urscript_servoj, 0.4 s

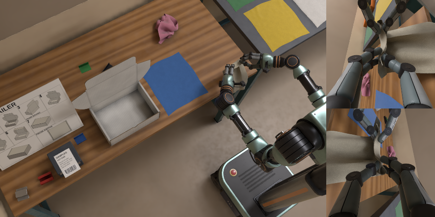R joints -4 -6 101 53 -53 -46, 549 -49 921, 66 67 -33, 45 0 89, 0, tips 0 -7 147, 12 7 148, -12 7 148. L joints -2 -7 98 56 -55 -50, 550 29 919, 62 -72 -31, -44 0 -90, 0, tips 0 7 146, 12 -4 148, -12 -6 147. Torso joints 761. Base. Camera 75 860 2476, 28 -25 -93, -55 -83 6
servoj([-0.0758, -0.1098, 1.7679, 0.9285, -0.9215, -0.8090]) # right
rq_move(255) # right
set_thumb([0.000, -0.007, 0.147]) # right
set_index([0.012, 0.007, 0.148]) # right
set_middle([-0.012, 0.007, 0.148]) # right
servoj([-0.0427, -0.1293, 1.7086, 0.9806, -0.9554, -0.8719]) # left
rq_move(255) # left
set_thumb([0.000, 0.007, 0.146]) # left
set_index([0.012, -0.004, 0.148]) # left
set_middle([-0.012, -0.006, 0.147]) # left
set_torso([0.761])
set_base([0.000, 0.000, 0.0000])

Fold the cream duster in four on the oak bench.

servoj([0.0727, -0.1011, 1.5757, 0.8916, -0.8970, -0.7632]) # right
set_thumb([0.000, 0.007, 0.141]) # right
set_index([0.012, -0.005, 0.143]) # right
set_middle([-0.012, -0.004, 0.143]) # right
servoj([0.1074, -0.1174, 1.5104, 0.9533, -0.9201, -0.8368]) # left
set_thumb([0.000, -0.006, 0.140]) # left
set_index([0.012, 0.007, 0.143]) # left
set_middle([-0.012, 0.003, 0.143]) # left
set_base([0.000, 0.000, -0.0001])
